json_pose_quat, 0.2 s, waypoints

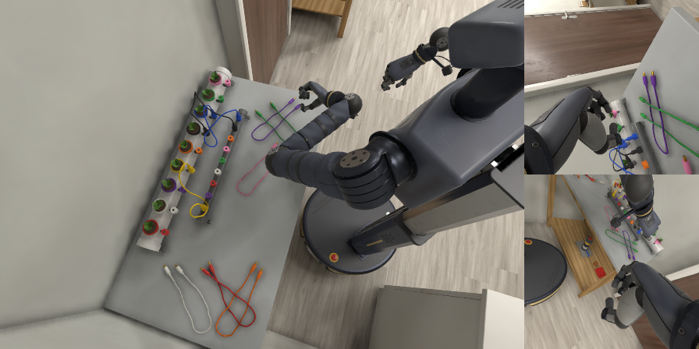R 307 -281 139, 0 0 -100, 34 94 0, 12, tips 18 28 107, 18 66 108, 6 44 74, -10 41 66, -21 39 60. L 476 42 148, 45 70 -55, -84 54 0, 11, tips 18 -28 107, 18 -65 108, 6 -44 75, -10 -40 66, -22 -39 59. Base. Camera 23 483 1106, 30 -15 -94, -59 -81 -5
{"right": {"position": [0.307, -0.281, 0.139], "rotation": [0.002, 0.175, 0.985, 0.000], "gripper": 0.012, "thumb": [0.018, 0.028, 0.107], "index": [0.018, 0.066, 0.108], "middle": [0.006, 0.044, 0.074], "ring": [-0.010, 0.041, 0.066], "little": [-0.021, 0.039, 0.060]}, "left": {"position": [0.476, 0.042, 0.148], "rotation": [0.415, -0.422, 0.773, 0.227], "gripper": 0.011, "thumb": [0.018, -0.028, 0.107], "index": [0.018, -0.065, 0.108], "middle": [0.006, -0.044, 0.075], "ring": [-0.010, -0.040, 0.066], "little": [-0.022, -0.039, 0.059]}, "base": [0.000, 0.000, 0.000]}

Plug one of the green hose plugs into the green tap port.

{"right": {"position": [0.307, -0.280, 0.140], "rotation": [0.002, 0.175, 0.985, -0.001], "gripper": 0.011}, "left": {"position": [0.476, 0.043, 0.147], "rotation": [0.415, -0.422, 0.774, 0.226], "little": [-0.021, -0.039, 0.059]}, "base": [0.000, 0.000, -0.055]}
